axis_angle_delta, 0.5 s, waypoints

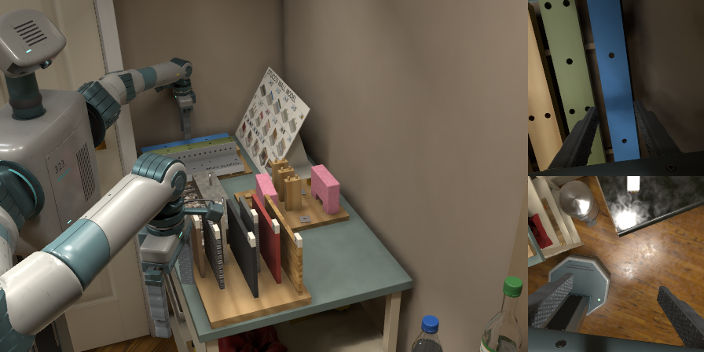R 440 -281 380, 0 0 -100, 0 -100 0, 128. L 45 974 71, -4 6 -100, -49 87 7, 55. Base. Camera 784 -1100 1146, -18 84 -51, 98 19 -4

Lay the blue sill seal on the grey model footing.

right position: 0.0 0.0 0.0
left position: -0.1 0.0 -0.4; rotation: 0.83 0.40 -0.40 0.5
base: 0.0 0.0 0.0
